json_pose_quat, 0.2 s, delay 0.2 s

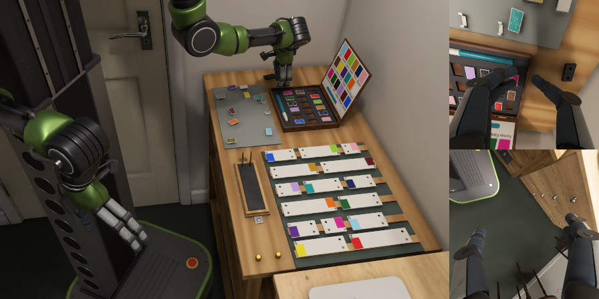R 180 -232 1024, 36 -4 -93, 93 -9 36, 126, tips 0 -75 146, 12 74 147, -12 74 147. L 296 596 880, 1 0 -100, -59 81 0, 23, tips 0 21 146, 12 -20 146, -12 -20 147. Base. Camera 536 -556 1708, -25 65 -71, 93 38 2
{"right": {"position": [0.180, -0.232, 1.024], "rotation": [0.135, 0.729, 0.660, 0.121], "gripper": 0.126, "thumb": [0.000, -0.075, 0.146], "index": [0.012, 0.074, 0.147], "middle": [-0.012, 0.074, 0.147]}, "left": {"position": [0.296, 0.596, 0.880], "rotation": [0.003, -0.311, 0.950, -0.001], "gripper": 0.023, "thumb": [0.000, 0.021, 0.146], "index": [0.012, -0.020, 0.146], "middle": [-0.012, -0.020, 0.147]}, "base": [0.000, 0.000, 0.000]}

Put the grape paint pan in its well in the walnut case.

{"left": {"position": [0.194, 0.566, 0.879], "rotation": [-0.001, -0.371, 0.928, 0.000], "gripper": 0.024, "middle": [-0.012, -0.019, 0.147]}}
